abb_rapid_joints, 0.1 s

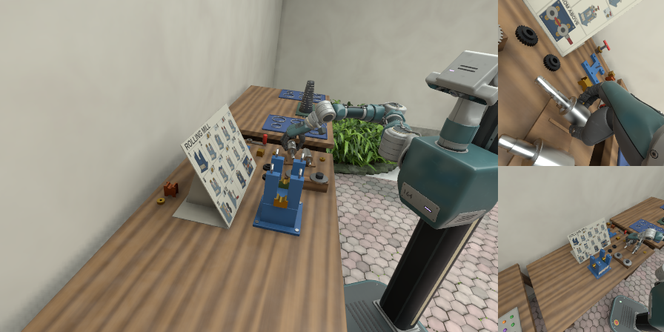R joints 89 131 -86 130 67 -61 19, 262 -531 826, -7 -24 -97, 95 -32 1, 36, tips 16 22 124, 24 73 125, 6 73 125, -10 41 57, -21 41 52. Torso joints 503. Base. Camera 805 504 1362, -28 -83 -49, -96 27 8
MoveAbsJ [89.2,130.8,-86.2,130.0,66.6,-60.8,19.4], vmax, fine, tool0;
g_MoveTo 35.8;
Set_thumb [16.2,22.0,124.2];
Set_index [23.8,72.5,125.2];
Set_middle [5.7,73.1,125.2];
Set_ring [-9.8,41.1,56.8];
Set_little [-21.4,40.8,51.9];
Set_torso [503.1];
Set_base [0.0,0.0,0.0];

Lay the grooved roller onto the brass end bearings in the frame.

MoveAbsJ [89.6,130.8,-85.3,130.2,68.2,-61.3,17.2], vmax, fine, tool0;
g_MoveTo 21.3;
Set_thumb [19.4,61.9,107.9];
Set_index [21.6,51.6,119.2];
Set_middle [5.1,52.4,117.6];
Set_ring [-10.4,41.6,56.4];
Set_little [-21.3,41.6,51.2];
Set_torso [505.2];
Set_base [0.0,0.1,0.0];
